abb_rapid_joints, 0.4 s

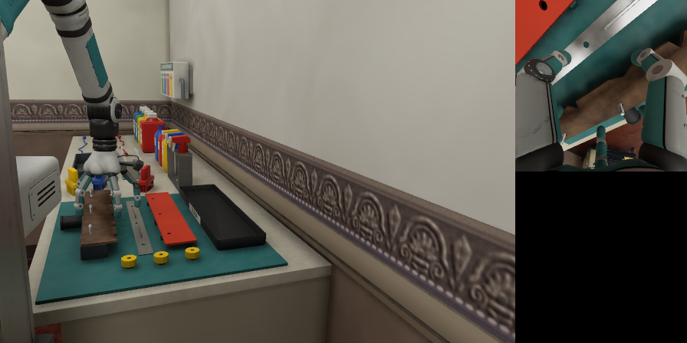R joints 11 42 103 2 36 -114, 579 -93 63, -1 3 -100, -20 98 3, 141, tips 0 -78 147, 75 -25 146, 46 63 147, -46 64 146, -75 -24 146. Torso joints 739. Camera -502 -309 411, 96 -17 -23, -17 -99 3
MoveAbsJ [10.9,41.7,103.1,2.5,35.9,-114.5], vmax, fine, tool0;
g_MoveTo 141.0;
Set_thumb [0.0,-78.4,146.8];
Set_index [74.6,-24.5,146.4];
Set_middle [46.1,63.4,147.1];
Set_ring [-46.2,63.6,146.3];
Set_little [-75.0,-24.3,146.3];
Set_torso [738.9];

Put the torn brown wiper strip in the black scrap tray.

MoveAbsJ [9.9,41.4,104.9,0.5,33.8,-107.4], vmax, fine, tool0;
Set_thumb [0.0,-78.2,146.8];
Set_index [74.7,-24.3,146.6];
Set_middle [45.9,62.9,147.0];
Set_ring [-46.2,63.8,146.2];
Set_little [-74.9,-24.2,146.7];
